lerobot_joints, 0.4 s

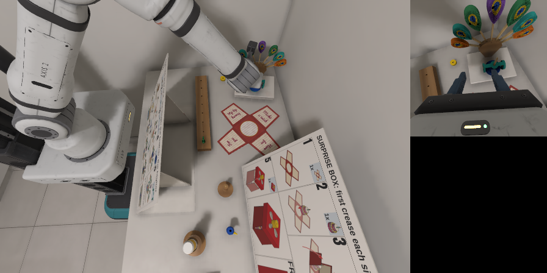R joints -8 38 106 69 39 -123, 619 213 101, 18 62 -76, 96 -27 1, 60. Torso joints 485. Camera 504 -273 636, -6 44 -90, 100 -1 -7
{"j1.pos": -8.3, "j2.pos": 37.8, "j3.pos": 106.1, "j4.pos": 68.7, "j5.pos": 39.1, "j6.pos": -122.9, "grip.pos": 54, "t1.pos": 485.2}

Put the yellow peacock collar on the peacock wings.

{"j1.pos": -18.4, "j2.pos": 35.1, "j3.pos": 116.1, "j4.pos": 89.5, "j5.pos": 29.5, "j6.pos": -131.8, "grip.pos": 37, "t1.pos": 485.1}
